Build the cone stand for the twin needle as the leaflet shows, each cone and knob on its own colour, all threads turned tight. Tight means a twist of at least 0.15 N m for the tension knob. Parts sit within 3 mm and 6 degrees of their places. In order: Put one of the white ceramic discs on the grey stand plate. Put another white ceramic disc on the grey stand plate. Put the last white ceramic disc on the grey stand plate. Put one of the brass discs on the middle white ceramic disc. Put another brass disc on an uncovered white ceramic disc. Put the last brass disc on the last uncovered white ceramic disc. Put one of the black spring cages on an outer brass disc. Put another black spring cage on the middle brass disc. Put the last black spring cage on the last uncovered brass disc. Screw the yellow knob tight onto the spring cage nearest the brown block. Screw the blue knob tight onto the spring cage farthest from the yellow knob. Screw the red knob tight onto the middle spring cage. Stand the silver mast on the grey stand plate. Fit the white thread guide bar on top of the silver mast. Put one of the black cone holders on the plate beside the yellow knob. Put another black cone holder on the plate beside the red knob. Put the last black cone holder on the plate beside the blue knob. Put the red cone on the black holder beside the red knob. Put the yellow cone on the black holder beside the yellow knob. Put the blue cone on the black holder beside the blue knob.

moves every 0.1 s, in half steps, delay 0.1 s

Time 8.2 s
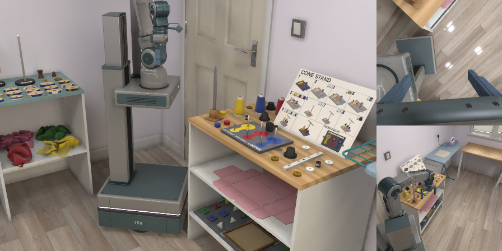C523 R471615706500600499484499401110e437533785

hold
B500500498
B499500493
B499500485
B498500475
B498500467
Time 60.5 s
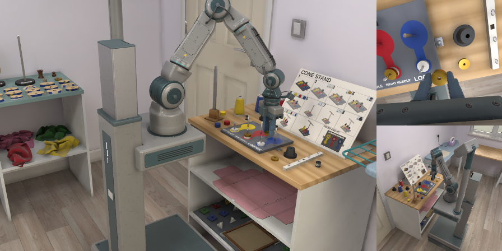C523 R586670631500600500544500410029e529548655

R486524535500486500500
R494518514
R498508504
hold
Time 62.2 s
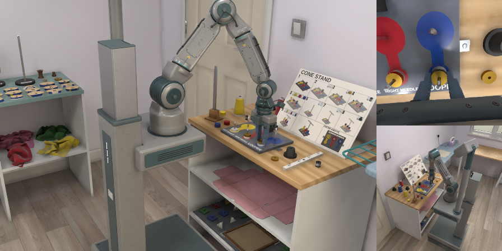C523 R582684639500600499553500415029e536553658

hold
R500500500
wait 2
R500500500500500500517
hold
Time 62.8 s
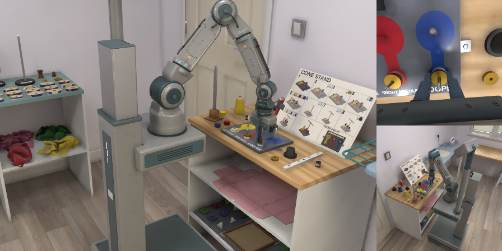C523 R582685639500600500553500415029e536553658

hold
hold
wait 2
R500476500
R502452496
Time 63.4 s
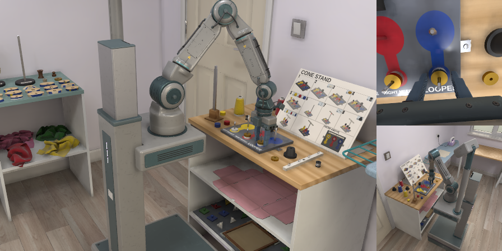C523 R582685639500600500553500415046e536553658

R505430482
R511430462
R523450437
R532480414e523506469
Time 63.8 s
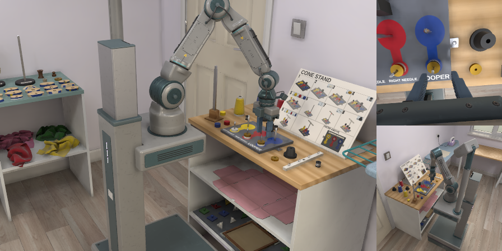C523 R584672634500600500553500415046e529548656

R539504405e547522466
R536518407e556528463
R526538431e554532467
R515556458e551536476
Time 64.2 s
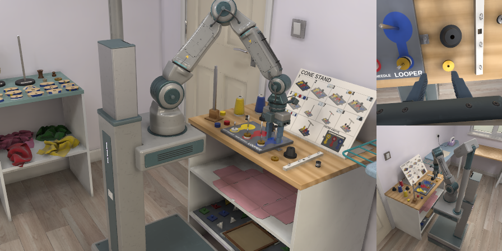C523 R591673615500600500553500415046e536550649

R506558483e541532485
R502544493e530524491
R500524497e514512495
Re504506499
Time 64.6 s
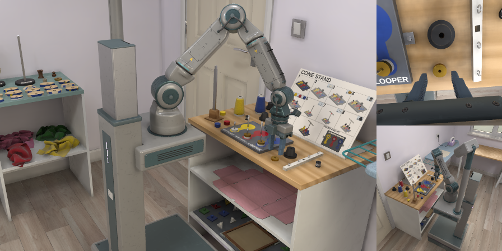C523 R592683612500600499553500416046e545557645

hold
hold
hold
R500516500
R500530500
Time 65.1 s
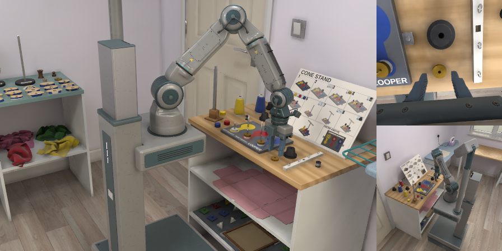C523 R592683612500600499553500415046e545557645

R500536500
R500526500
R500516500501500499500
R500510500
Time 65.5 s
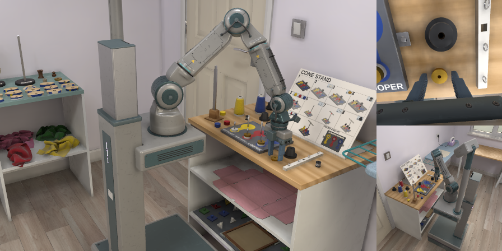C523 R592689612500600499553500415046e549560644

hold
hold
hold
R500500500500500500460
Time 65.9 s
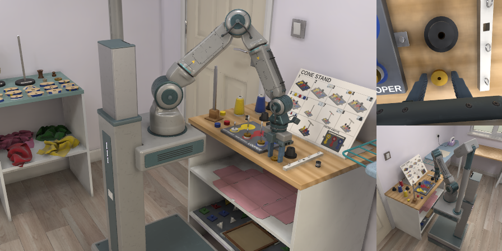C523 R592690612500600500553500415046e549561643

R500500500500500500460
R500500500500500500468
hold
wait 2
R500474500
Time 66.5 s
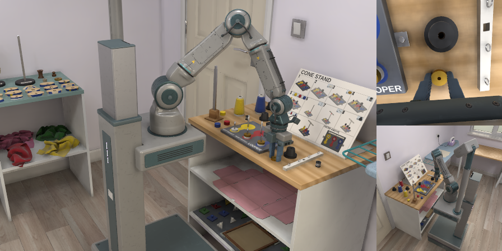C523 R592690612500600500553500415029e549561643

R498446504
R490418518
R479414536
R466428563e427452542
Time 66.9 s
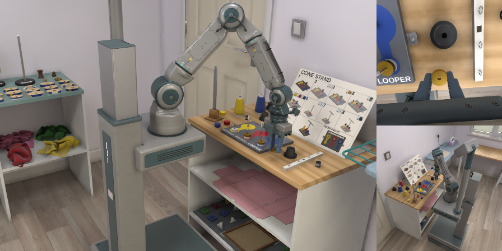C523 R591679614501600500553500415029e543556645

R454454585
R447476601
R447486603
R447490603
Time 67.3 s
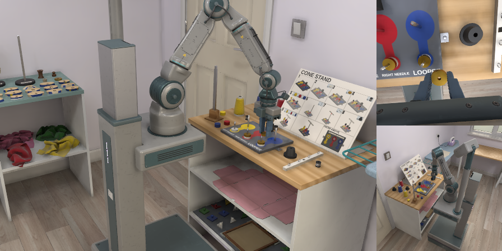C523 R582670631501600500553500415029e529547653

R447492603
R445492602
R445492602e443486533
R445492605
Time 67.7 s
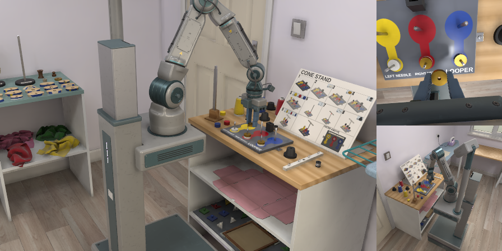C523 R571669652501600500553500415029e517542659

R447494603
R453504592
R459516578
R472530552499500501500
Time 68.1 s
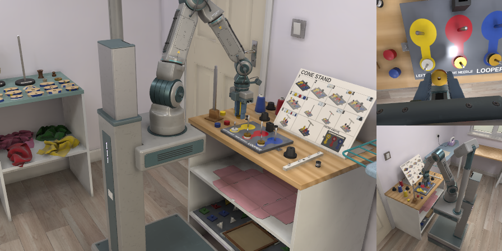C523 R561668672501600500553500415029e506541665

R485534528
R496524510
R499510501
hold
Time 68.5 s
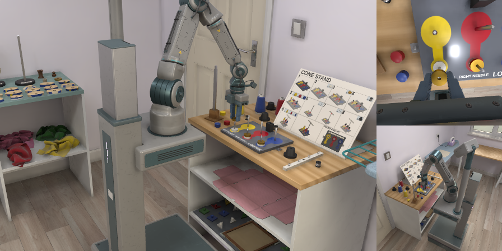C523 R558674677500600499553500415029e507543670

hold
hold
R501502501
R501506501
R501512501
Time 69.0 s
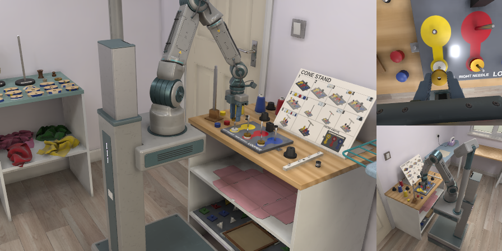C523 R558674677500600500553500415029e508543670

R501514499
R500522500
R500530500
R500536500
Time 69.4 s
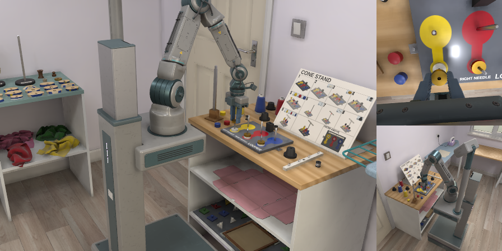C523 R558677677500600500553500415029e510545672

R500536500
R500526500
R500516500
hold
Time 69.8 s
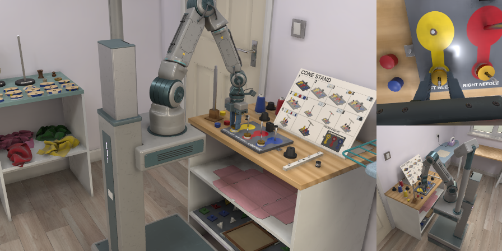C523 R558684677500600499553500415029e515548674

R500502500
hold
hold
R500500500500500500517
hold
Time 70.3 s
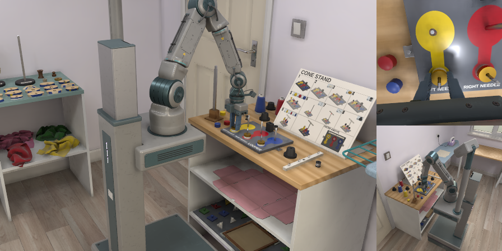C523 R558685677500600500553500415029e516549675

hold
hold
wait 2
R500476500
R501450504500502500500
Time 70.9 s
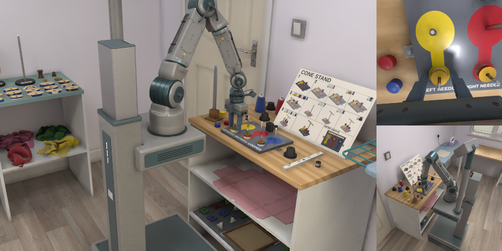C523 R558685677500600500553500415046e516549675

R508428523500514500500
R517426544500528503495e445486509
R530448571497544506500e465510539
R539474590496556507493e490534565
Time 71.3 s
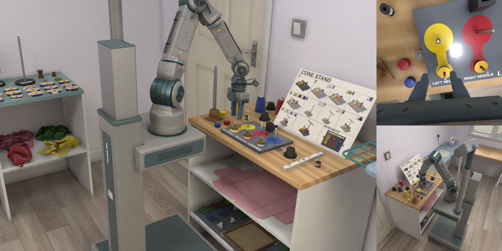C523 R560671683499600500542500409041e507544673

R546498600497562508500e510552579
R549508603498564507500
R550514602500564506500
R552518597501560507500
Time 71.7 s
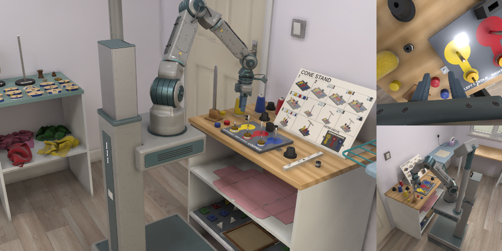C523 R569670703494600499501499400034e507553687

R548528582503552506500
R538538563501542504500
R523544539501526501500
R511542517501512501500
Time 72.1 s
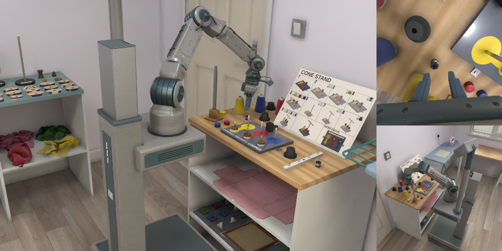C523 R578676718490599502468499405034e513566699

R504526502
R503510500
R499502501501500499500
R500500500
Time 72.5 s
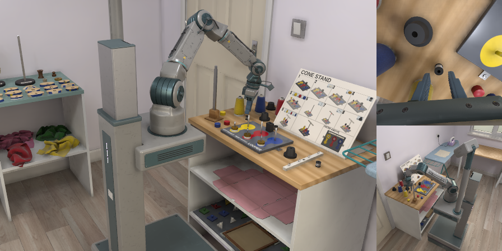C523 R579681720490599503465500406034e516570701

hold
R500508500
R499528501
R497540500
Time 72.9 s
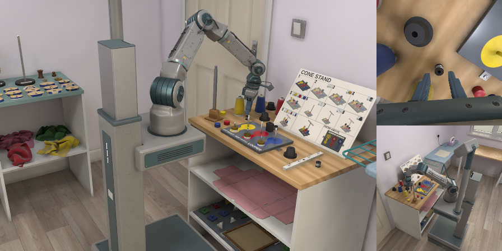C523 R579682720490599504465500406034e516570701

R499540499
R500528500
R500518500
R500508500
